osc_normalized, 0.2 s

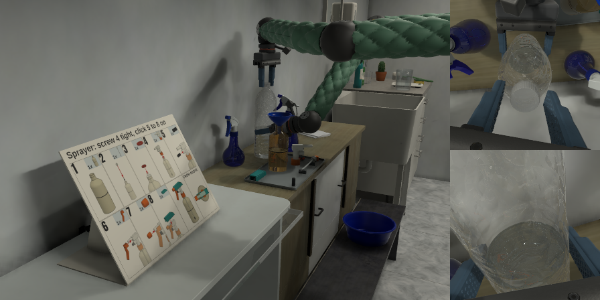R 980 60 113, 95 -12 -29, -13 -99 0, 84. L 975 60 303, 0 0 -100, 31 95 0, 46. Base. Camera 279 1684 535, 46 -84 -28, -88 -48 0

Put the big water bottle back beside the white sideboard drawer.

[0.000, 0.000, 0.000, 0.000, 0.000, 0.000, -0.36, 0.000, 0.000, 0.000, 0.000, 0.000, 0.000, 0.16, 0.000, 0.000, 0.000]
